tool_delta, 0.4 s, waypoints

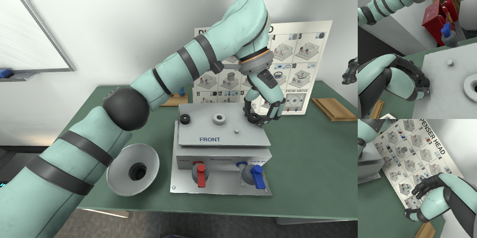R 359 166 218, 0 100 0, -28 0 96, 31, tips 13 17 104, 20 61 105, 6 61 105. L 179 251 219, 0 100 -1, -66 1 75, 20, tips 13 -22 104, 21 -56 106, 5 -55 105. Base. Camera 386, -4 75 66, 100 6 0

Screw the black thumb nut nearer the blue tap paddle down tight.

R501500500t500500500i500500500m500500500 L501501500499500410510t500506500i499492500m500493500
